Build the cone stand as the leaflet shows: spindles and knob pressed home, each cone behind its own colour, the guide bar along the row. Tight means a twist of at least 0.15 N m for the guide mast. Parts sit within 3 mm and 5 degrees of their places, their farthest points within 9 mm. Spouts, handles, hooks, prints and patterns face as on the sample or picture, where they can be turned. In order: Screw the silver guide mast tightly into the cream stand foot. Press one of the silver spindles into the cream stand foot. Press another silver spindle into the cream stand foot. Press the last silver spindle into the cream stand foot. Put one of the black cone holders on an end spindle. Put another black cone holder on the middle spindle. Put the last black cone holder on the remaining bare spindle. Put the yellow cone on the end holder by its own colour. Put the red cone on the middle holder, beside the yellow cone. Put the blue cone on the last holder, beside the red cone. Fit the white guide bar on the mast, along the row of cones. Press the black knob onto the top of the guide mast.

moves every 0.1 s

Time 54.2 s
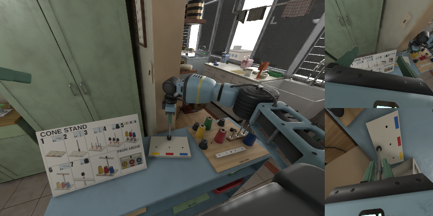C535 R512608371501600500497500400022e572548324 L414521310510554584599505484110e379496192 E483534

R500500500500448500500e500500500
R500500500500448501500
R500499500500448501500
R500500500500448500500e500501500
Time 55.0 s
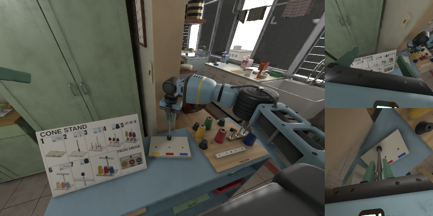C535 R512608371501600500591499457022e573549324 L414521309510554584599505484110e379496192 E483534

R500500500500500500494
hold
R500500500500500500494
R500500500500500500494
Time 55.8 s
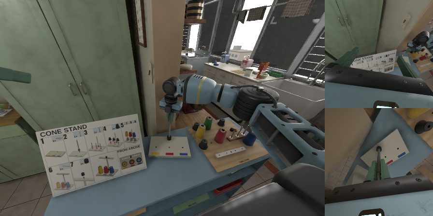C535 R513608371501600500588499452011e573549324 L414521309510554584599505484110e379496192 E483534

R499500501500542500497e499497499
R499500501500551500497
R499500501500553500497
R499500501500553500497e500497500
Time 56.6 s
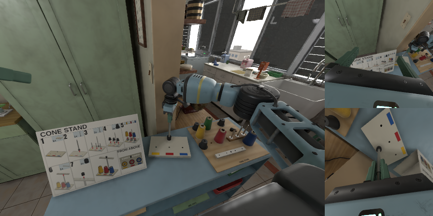C535 R513608371502600500454501411011e572547324 L414521310510553584599505484110e379496192 E483534

R499500501500554500497
R499500501500553500497e499497500
R499500501500553500497
R499500502500553500497
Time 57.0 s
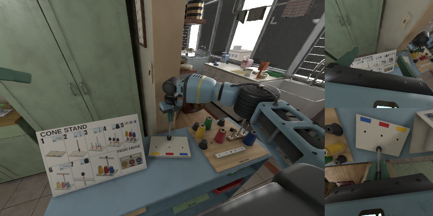C535 R513608371502600500408501461011e572547324 L414521310510554584599505484110e379496192 E483534

R499500502500553500497e499497500
R499500502500553500504
R499500502500553500500
R499499502500553500500e499497499
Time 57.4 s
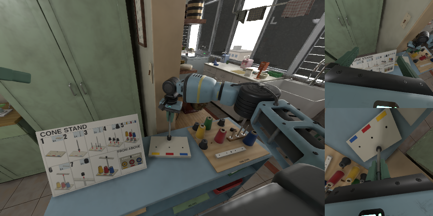C535 R513608370502600500412501547011e572546324 L414521309510553584599505484110e379496192 E483534

R499499501500553500500
R499499501500553500500
R500499501500553500500e499497500
R500499501500554500500
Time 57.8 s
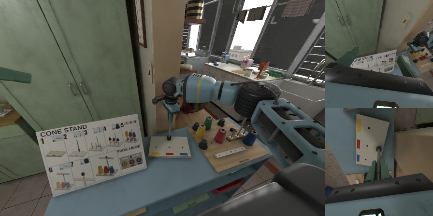C535 R513608371502600500472501596011e572545324 L414521310510553584599505484110e379496192 E483534

R500499501500550500500
R500499501500531500500
hold
hold
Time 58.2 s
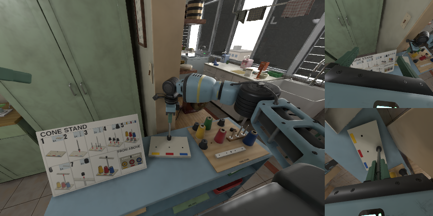C535 R513608371502600500509500600011e572545324 L414522310510554584599505484110e379496192 E483534

hold
R500499501500500500511
hold
hold
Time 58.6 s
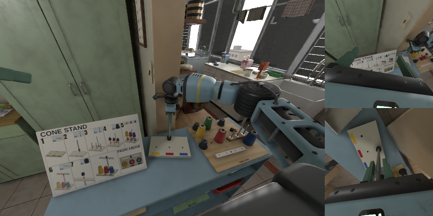C535 R512608371501600500510500600022e572545324 L414522310510554584599505484110e379496192 E483534

hold
R500501500500488500500e500497500
R500500500500467500500
R500500500500452500500
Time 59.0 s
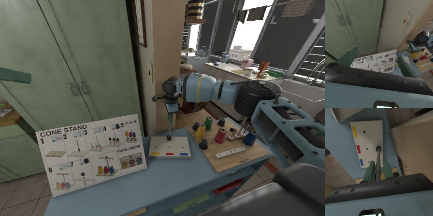C535 R513607371501600500477500597022e572544324 L414521309510554584599505484110e379496192 E483534

R500500500500448500500e501502499
R500500500500448500500
R500500500500448500500
R500502499500448500500e501502500
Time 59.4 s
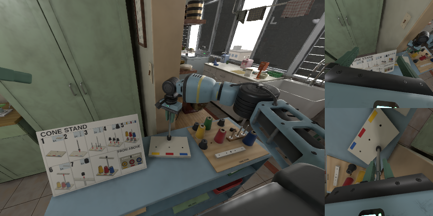C535 R512608371501600500415501552022e572546324 L414522310510554584599505484110e379496192 E483534

R500500500500448501500
R500499500500448500500
R500500500500448500500e499501500
R499499500500447500500
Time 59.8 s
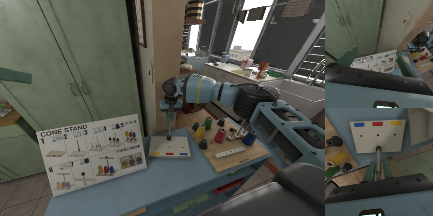C535 R512608371501600500401501485022e572547324 L414522310510554584599505484110e379496192 E483534

R500499500500447500500
R500501500500448500500e500501501
R501500500500448500500
R500500500500448500500
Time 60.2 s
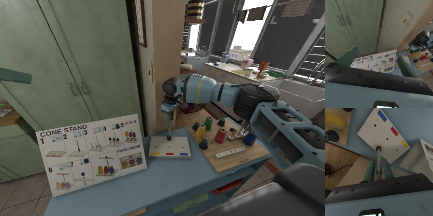C535 R513608371501600499450500414022e572547324 L414522310510554584599505484110e379496192 E483534

R500499500501448500500e500500500
R500501500500448500500
R500500500500448500500
R500501500500448500500e500501500
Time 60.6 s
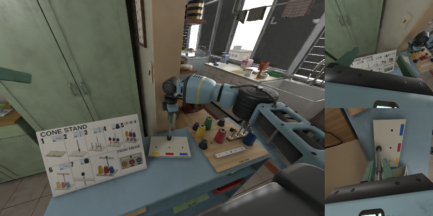C535 R512608371501600499526499403022e572548324 L414522310510554584599505484110e379496192 E483534

R500500500500448500500
R500499500500447500500
R500500500500447501500e501500500
R500500501500460501500
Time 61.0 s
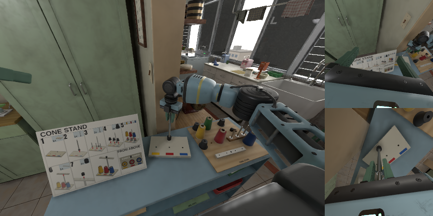C535 R513608371501600499586499449022e572548324 L414522310510554584599505484110e379496192 E483534

R500500500501481500500
hold
hold
R500499501500500500494
